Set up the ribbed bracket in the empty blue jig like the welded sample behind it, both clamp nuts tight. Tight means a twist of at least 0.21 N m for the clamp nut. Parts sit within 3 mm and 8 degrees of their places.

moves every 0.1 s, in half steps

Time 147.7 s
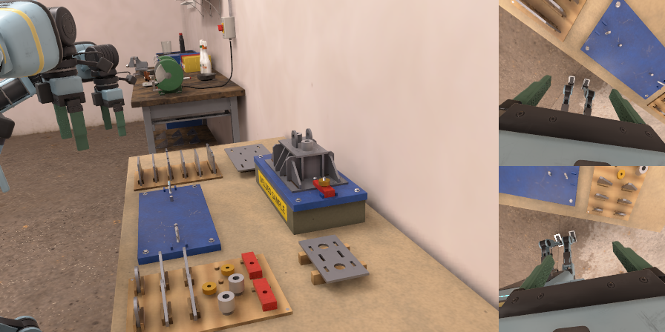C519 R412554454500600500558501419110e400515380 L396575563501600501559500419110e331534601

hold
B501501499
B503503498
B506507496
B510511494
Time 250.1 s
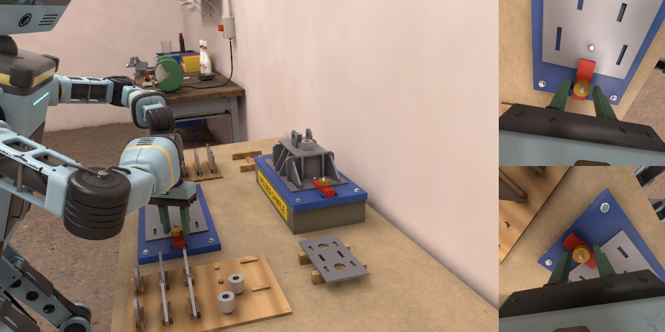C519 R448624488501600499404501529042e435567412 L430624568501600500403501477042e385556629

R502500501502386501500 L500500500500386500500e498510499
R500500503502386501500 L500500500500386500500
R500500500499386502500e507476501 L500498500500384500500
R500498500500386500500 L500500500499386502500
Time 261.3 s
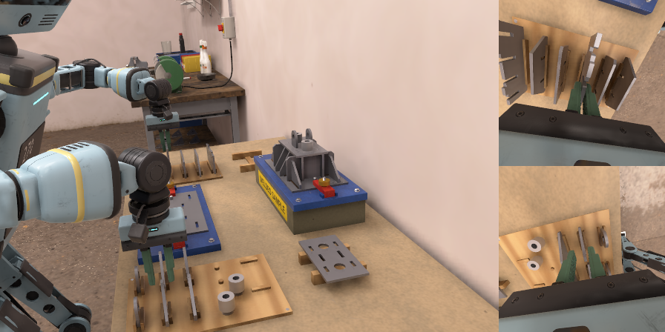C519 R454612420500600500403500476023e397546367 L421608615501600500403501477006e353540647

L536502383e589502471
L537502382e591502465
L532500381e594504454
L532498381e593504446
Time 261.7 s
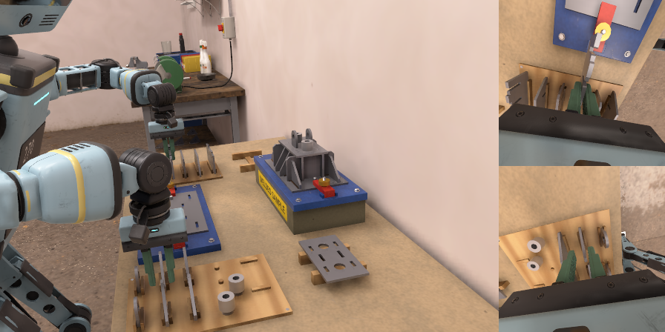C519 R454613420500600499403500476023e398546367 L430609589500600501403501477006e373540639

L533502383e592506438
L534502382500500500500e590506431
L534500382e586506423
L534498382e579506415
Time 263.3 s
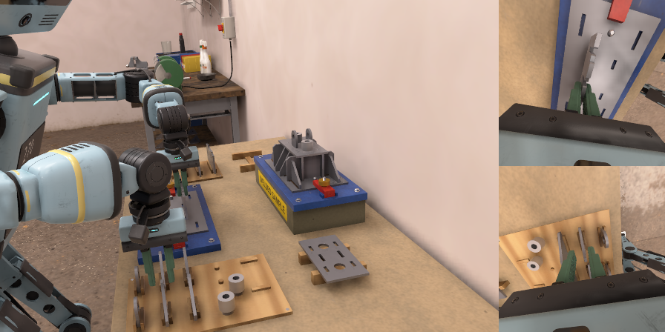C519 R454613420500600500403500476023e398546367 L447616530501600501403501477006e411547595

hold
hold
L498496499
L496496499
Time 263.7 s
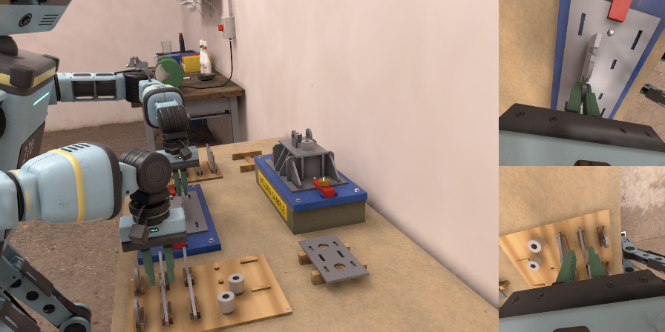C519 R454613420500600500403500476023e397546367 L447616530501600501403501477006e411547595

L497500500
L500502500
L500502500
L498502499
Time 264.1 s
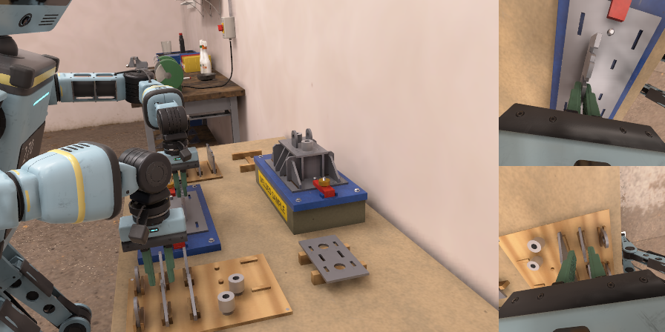C519 R454613420500600500403500476023e397546367 L447616530501600501403501477006e411547595

hold
L498500499
L500498500
L503498500
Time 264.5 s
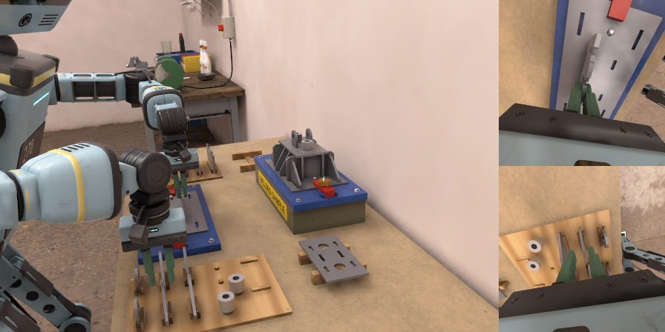C519 R454613420500600500403500476023e397546367 L447617529501600501403501477006e410548595

L504498501
L502498501502504501500
L497498500
L494498501
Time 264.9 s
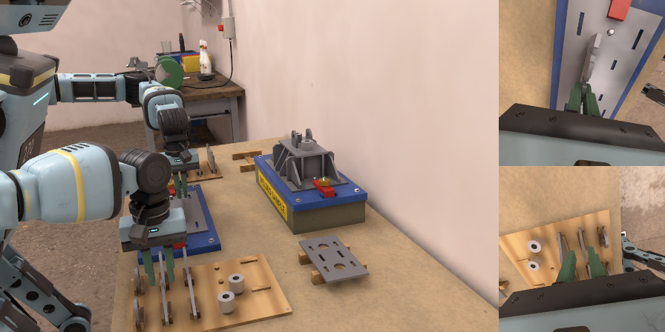C519 R454613420500600500403500476023e397546367 L447617529500600501402501478006e411548595

L494498501500500500500
L497500500500498500500
L500500500
L502500501
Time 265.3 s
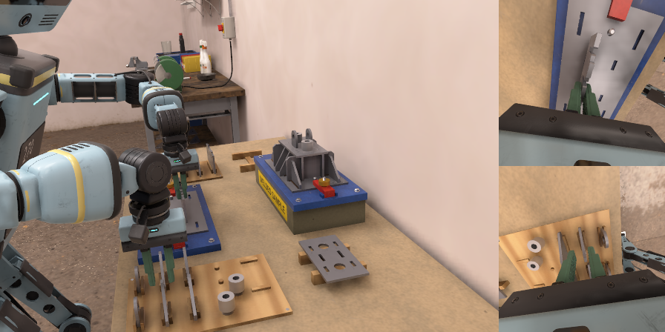C519 R454613420500600500403500476023e397546367 L447618529501600501403501477006e411548595

L502502501
L500502500
hold
L499500502502502501500
hold
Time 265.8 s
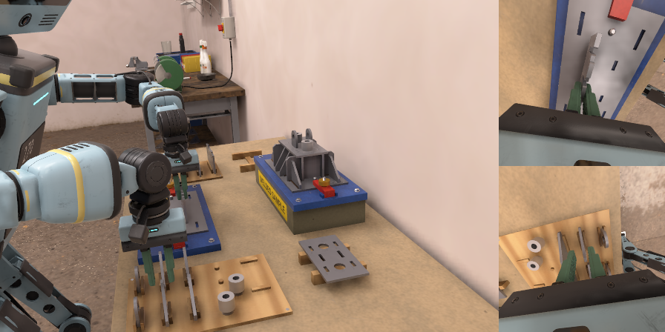C519 R454613420500600500403500476023e397546367 L447618530501600500403501477006e410549595

hold
L500504500502500501514
hold
hold
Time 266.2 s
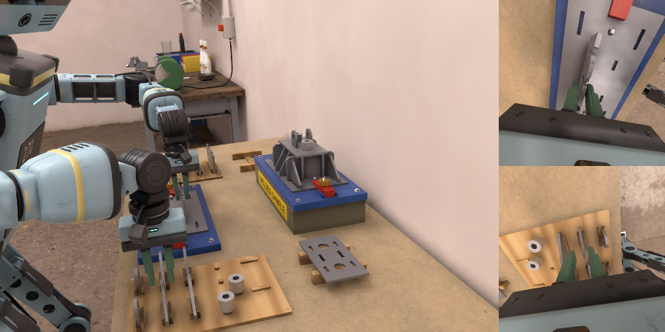C519 R454613420500600500403500476023e397546367 L447619530500600501403500478020e410549595

L500500500
L500498500
L500488500
L499472502
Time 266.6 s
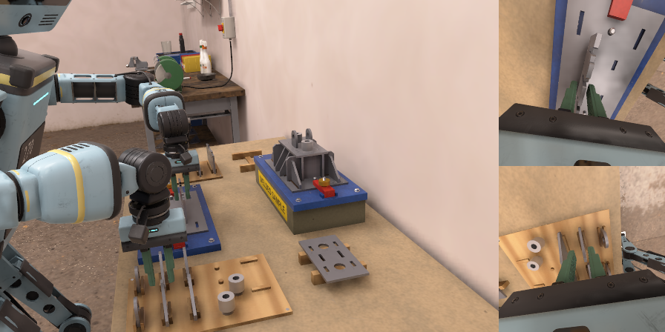C519 R454613420500600500403500476023e398546367 L447618529500600501403500478020e411548595

L501448506
L500432516e496458518
L506442551e484462543
L511464590e469476569
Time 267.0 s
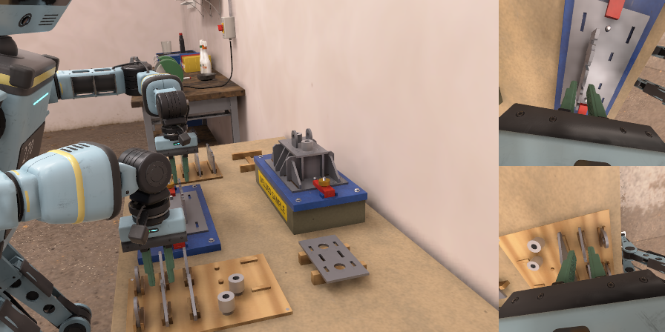C519 R454613419500600500403500476023e397546367 L447605535500600501403501478020e409541600

L514484612e460488578
L514494615500500500500e455494574
L514500615e453498567
L514500615500500500503e452500561
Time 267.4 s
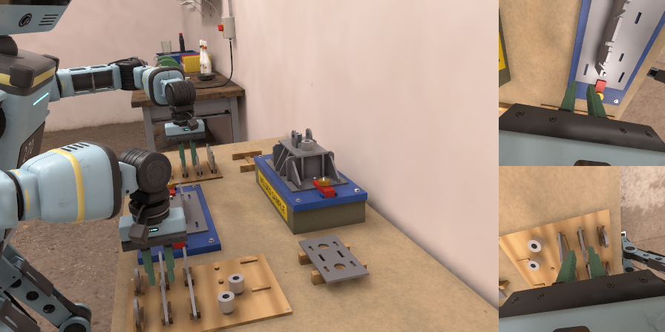C519 R454613420500600500403500476023e397546367 L450603560500600501403500478020e399539616

L514502615e454500555
L514502615e457500548
L514498615e457498542
L514498615e459498536
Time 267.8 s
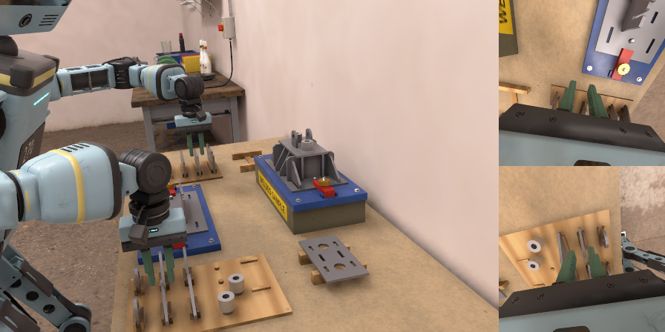C519 R454613420500600500403500476023e397546367 L453603585500600500403500478023e389539627

L514500615e464500530
L514502615e472502523
L515498614501500498500e474500520
L514500612e480502515
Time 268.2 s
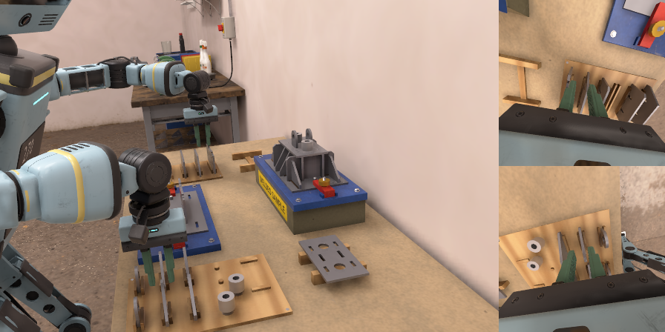C519 R454613420500600500403500476023e397546367 L456603611500600500403500478023e383540633

L511502603e488502509
L510504584
L506514551
L502524520
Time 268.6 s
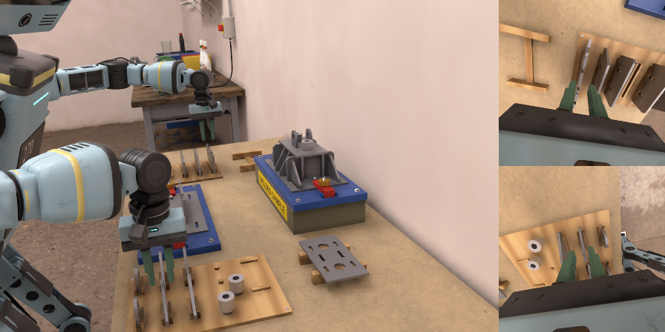C519 R454613420500600500403500476023e397546367 L457605629500600501403500478023e381541634

L502520504
L501514498
L501508498
hold
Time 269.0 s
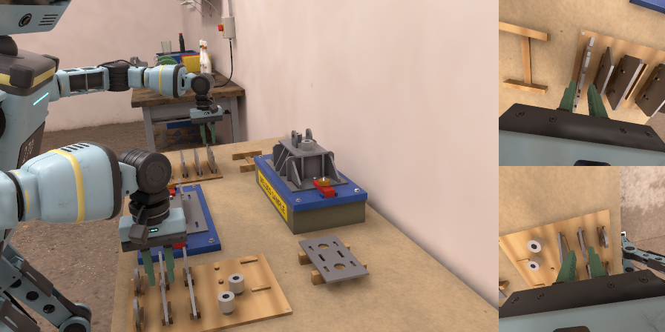C519 R454613420500600500403500476023e397546367 L458608629500600501403501478023e382542633

L500500500
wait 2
L499508502
L499518502
L499532502
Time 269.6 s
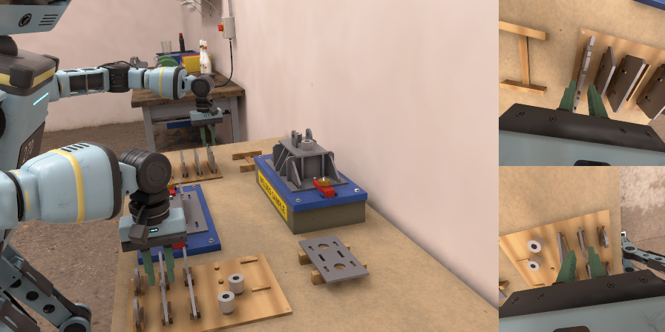C519 R454613420500600500403500476023e397546367 L457611630500600501403501478023e381543633

L500540500498500499500
L500542500
L502536501
L500528500
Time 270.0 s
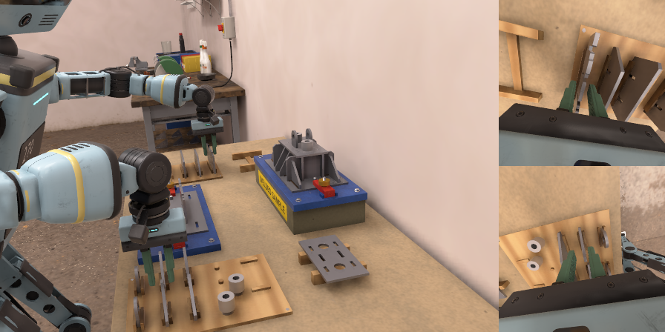C519 R454613420500600500403500476023e397546367 L457619630501600500403501478023e382548633

L501518498
L500508500
hold
L500500500500498500477
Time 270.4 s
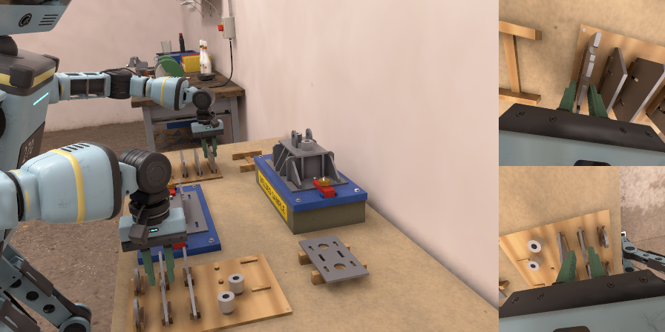C519 R454613420500600500403500476023e397546367 L458621630501600500403501478023e382549632

hold
hold
hold
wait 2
L500486500
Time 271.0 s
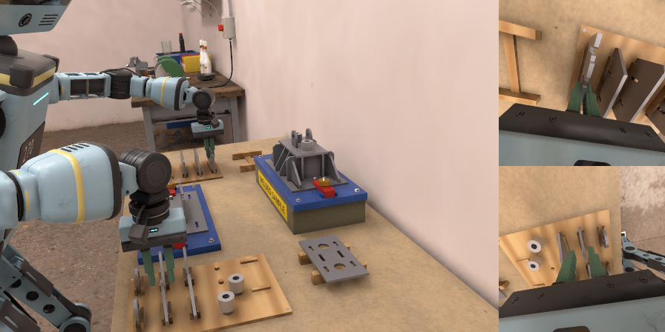C519 R454613420500600500403500476023e397546367 L458621630501600500403501477006e382549632

L500468500e496478505
L501434498
L497410488
L487422449
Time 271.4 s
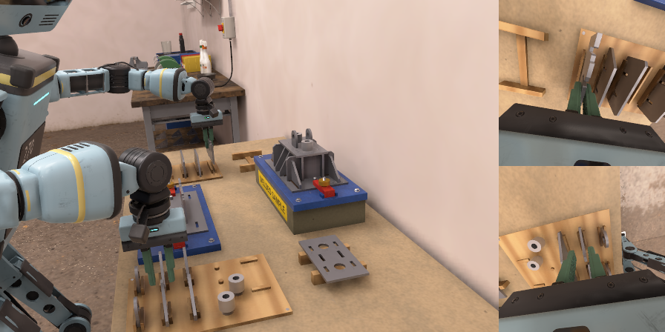C519 R454613420500600500403500476023e397546367 L457609629501600500403501477006e381543634

L476450407
L472470384502502501500e500482500
L470476380e511482493
L468480379e517488488
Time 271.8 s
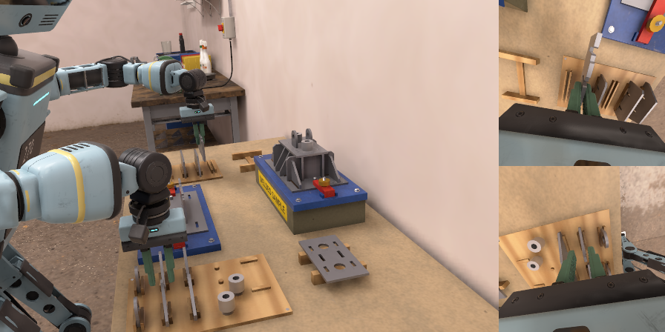C519 R454613420500600500403500476023e397546367 L452601606501600501403501477006e381539634

L468480379e525490481
L468478376e533490475
L469478377e537490468
L469480377e542490462
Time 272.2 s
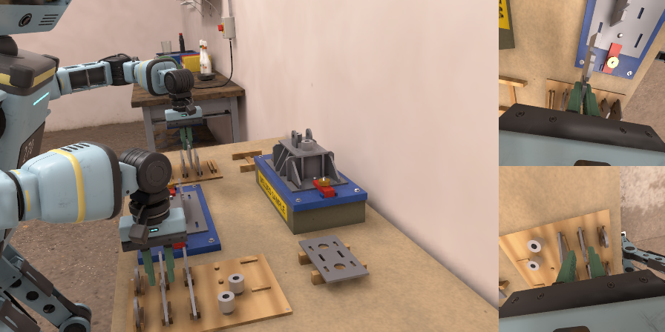C519 R454613420500600499403500476023e398546367 L445598579501600501403501477006e387537629

L469478377e550488453
L468480379e553488445
L470478380e553488435
L470478380e551490431
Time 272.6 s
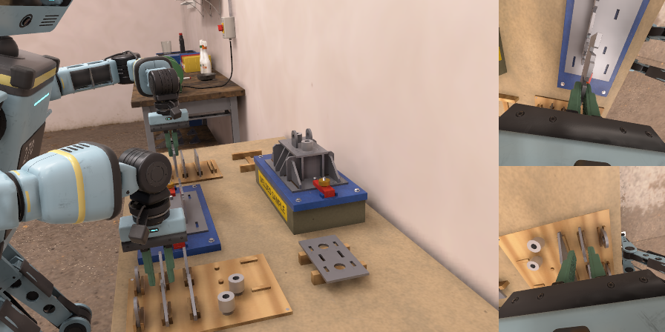C519 R454613420500600500403500476023e397546367 L439593552501600501403501477006e399534617

L468486381e550490423
L470516393e546506422
L477544409e537522430
L486576446499500502500e523542454
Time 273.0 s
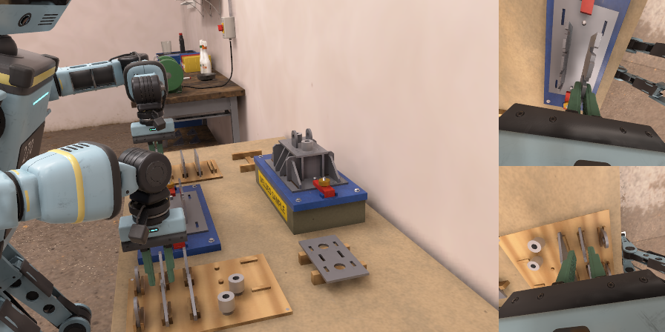C519 R454613420500600500403500476023e398546367 L433597528501600501403501477006e409536600

L496586482e509548482
L500572500e501540496
L500546503e498526499
L500524503e498514499
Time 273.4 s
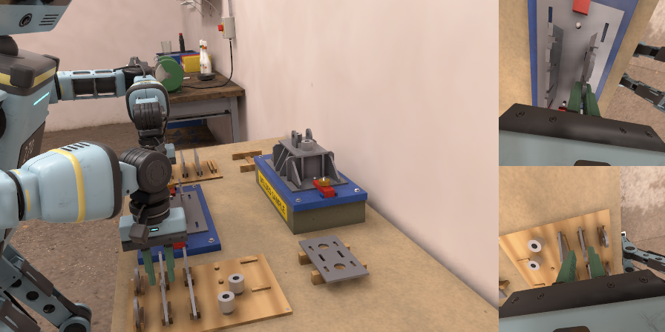C519 R454612420500600500403500476023e397546367 L432612526501600501403501477006e410544598

L499516502e500510500
Le500504500
hold
L500496500
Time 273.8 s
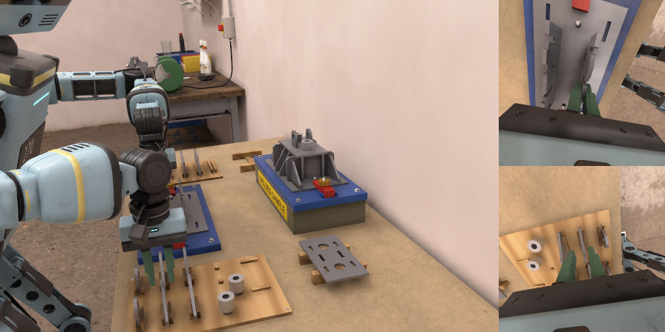C519 R454613420500600500403500476023e397546367 L432615526501600501403501477006e410546598

hold
L500498500
L500500500
L500504500
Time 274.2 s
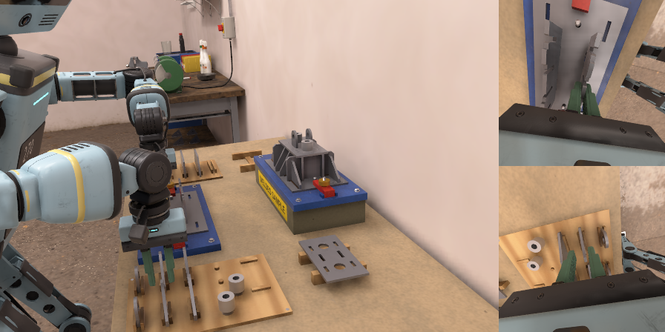C519 R454613420500600500403500476023e397546367 L432615526500600501403501477006e410546598

L500506500
L500504500
L500500500500498500500
L498498499
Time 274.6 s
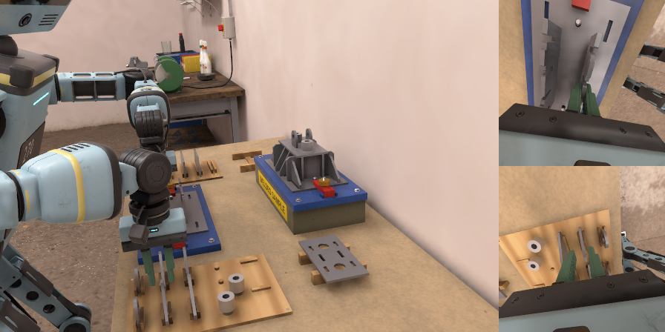C519 R454613420500600500403500476023e397546367 L432617526500600501403501477006e410547597

L500498500
L503500502
L504498501500502500500
L502498501500502500500
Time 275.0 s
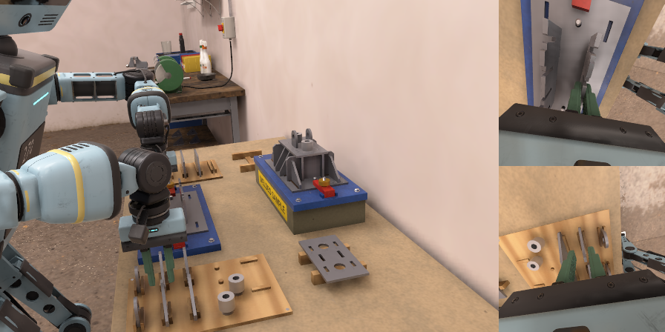C519 R454613420500600500403500476023e397546367 L433617526500600500403500477006e410547598

L497498500
L496500499501502498500
L496500499501500498500
L497500500502498501500
